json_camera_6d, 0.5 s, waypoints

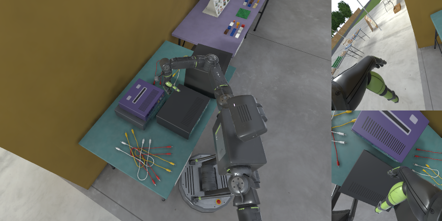R 55 -129 1382, 62 71 33, -52 6 85, 96, tips 15 -12 123, 21 106 124, 4 106 125, -13 107 122, -28 104 102. L -6 622 737, 0 51 86, 100 -1 0, 96, tips 15 12 123, 21 -106 124, 4 -106 125, -13 -107 122, -28 -104 102. Base. Camera 1391, 0 -51 -86
{"right": {"position": [0.055, -0.129, 1.382], "rotation": [-0.587, 0.699, -0.408, -0.522, 0.058, 0.851], "gripper": 0.096, "thumb": [0.015, -0.012, 0.123], "index": [0.021, 0.106, 0.124], "middle": [0.004, 0.106, 0.125], "ring": [-0.013, 0.107, 0.122], "little": [-0.028, 0.104, 0.102]}, "left": {"position": [-0.006, 0.622, 0.737], "rotation": [-0.004, -0.861, 0.509, 1.000, -0.005, -0.001], "gripper": 0.096, "thumb": [0.015, 0.012, 0.123], "index": [0.021, -0.106, 0.124], "middle": [0.004, -0.106, 0.125], "ring": [-0.013, -0.107, 0.122], "little": [-0.028, -0.104, 0.102]}, "base": [0.000, 0.000, 0.000]}

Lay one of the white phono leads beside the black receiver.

{"right": {"position": [0.061, -0.117, 1.414], "rotation": [-0.615, 0.685, -0.390, -0.474, 0.074, 0.877], "gripper": 0.096, "thumb": [0.015, -0.012, 0.123], "index": [0.021, 0.106, 0.124], "middle": [0.004, 0.106, 0.125], "ring": [-0.013, 0.107, 0.122], "little": [-0.028, 0.104, 0.102]}, "left": {"position": [-0.006, 0.622, 0.737], "rotation": [-0.004, -0.860, 0.509, 1.000, -0.005, -0.001], "gripper": 0.096, "thumb": [0.015, 0.012, 0.123], "index": [0.021, -0.106, 0.124], "middle": [0.004, -0.106, 0.125], "ring": [-0.013, -0.107, 0.122], "little": [-0.028, -0.104, 0.102]}, "base": [0.000, 0.000, 0.000]}
